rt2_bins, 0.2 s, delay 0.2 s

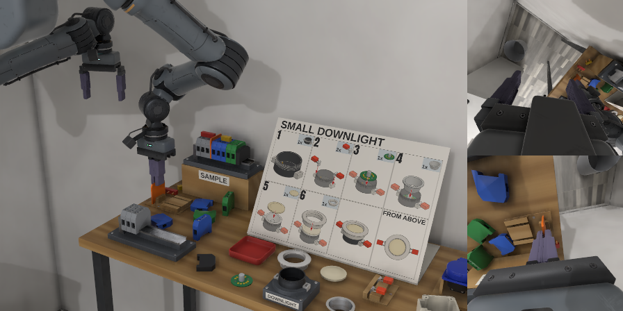R 354 -239 67, -1 0 -100, 35 94 0, 3. L 460 -54 268, 0 0 -100, 0 -100 0, 94. Base. Camera -1054 -744 707, 91 19 -36, 20 -98 0

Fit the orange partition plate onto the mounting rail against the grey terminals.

0 125 127 140 128 128 128 255 128 128 128 128 128 128 0 128 128 128
